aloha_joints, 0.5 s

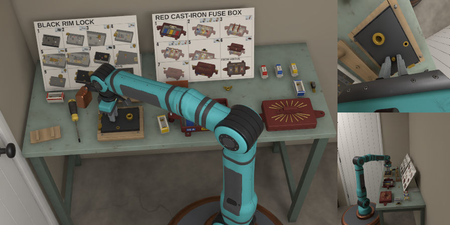R joints -73 -2 106 0 75 -18, 231 546 64, 0 -1 -100, -100 -1 0, 17. Camera -770 -70 1521, 58 22 -78, 31 -95 -4
[-1.270, -0.027, 1.856, -0.002, 1.317, -0.314, 0.16]

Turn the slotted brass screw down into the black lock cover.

[-1.273, -0.029, 1.857, -0.005, 1.317, -1.550, 0.16]
